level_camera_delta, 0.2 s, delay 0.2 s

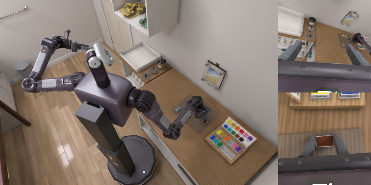R 394 1231 638, 35 83 -43, -77 0 -64, 44. L -463 718 1035, 84 48 24, 44 -36 -82, 110. Base. Camera 1260, -9 78 62, 99 11 0

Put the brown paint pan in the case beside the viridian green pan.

R502478495500500500495 L501500500500500500500 B500500500
